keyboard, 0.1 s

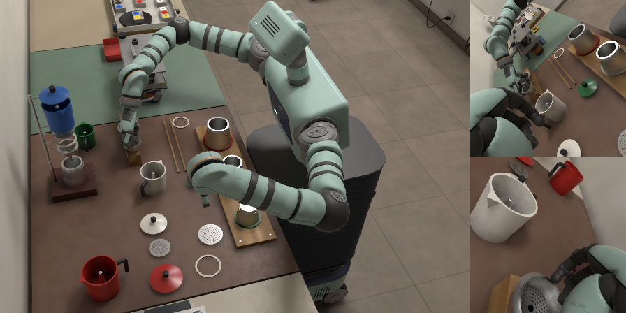R -283 1099 1159, 0 100 0, -24 0 -97, 36, tips 13 6 95, 13 73 95, 5 37 62. L -46 919 794, 0 100 0, 36 0 -93, 38, tips 13 -5 95, 12 -74 96, 5 -36 63. Base. Camera 1177, 3 70 71, 100 -4 0

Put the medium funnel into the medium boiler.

R> x16 thumb 0 4 0 index 1 -4 -1
